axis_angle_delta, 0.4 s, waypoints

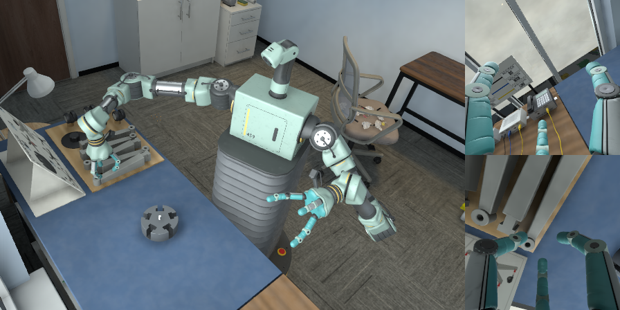R 430 -501 88, -9 4 -100, 34 94 0, 54, tips 0 -36 146, 30 17 146, -30 17 146. L 477 248 367, 88 -47 -8, -47 -88 -4, 142, tips 0 82 147, 71 -41 147, -71 -41 147. Base. Camera 1186 342 1172, -69 -29 -66, -48 87 12

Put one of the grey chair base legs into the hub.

right position: -0.1 -0.1 -0.7; rotation: -0.24 0.59 0.77 0.8; gripper: 5.6; thumb: 0.0 0.0 0.0; index: 0.2 0.1 0.0; middle: -0.1 0.1 0.0
left position: 0.0 0.0 0.0; rotation: -0.98 -0.21 0.02 0.1; middle: 0.0 0.0 0.0
base: 0.0 0.0 0.0
